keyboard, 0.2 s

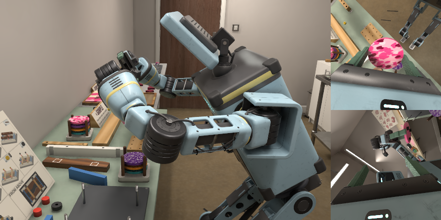R -145 252 1252, 9 1 -100, 49 87 5, 104. L -109 375 1064, 28 80 53, 54 32 -77, 91. Base. Camera 604, 0 32 95, 100 -2 0

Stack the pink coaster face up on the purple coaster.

R> a1 r2 w9 L> d1 f11 s4 k5 e5 j4 x10
